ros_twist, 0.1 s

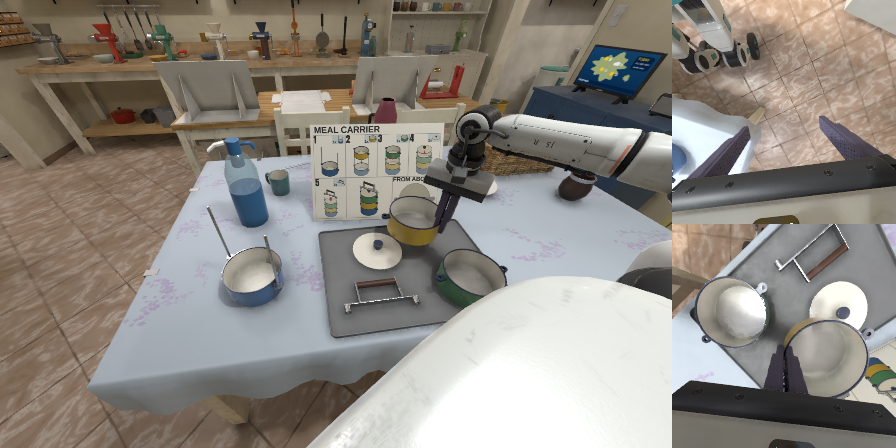R 344 -543 883, 0 -1 -100, 97 25 0, 4. L 400 400 1008, 0 0 -100, 0 100 0, 128. Base. Head -37 42. Camera 137 -51 1307, 59 -45 -67, -60 -80 0

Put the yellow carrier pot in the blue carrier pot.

right_twist: {linear: {x: 0.051, y: 0.193, z: 0.117}, angular: {x: -0.02, y: 0.00, z: -0.24}}
right_gripper: {position: 0.000}
left_twist: {linear: {x: 0.000, y: 0.000, z: 0.000}, angular: {x: 0.00, y: 0.00, z: 0.00}}
left_gripper: {position: 0.128}
cmd_vel: {linear: {x: 0.000, y: 0.000}, angular: {z: 0.00}}
head: {pan: 0.00, tilt: 0.00}
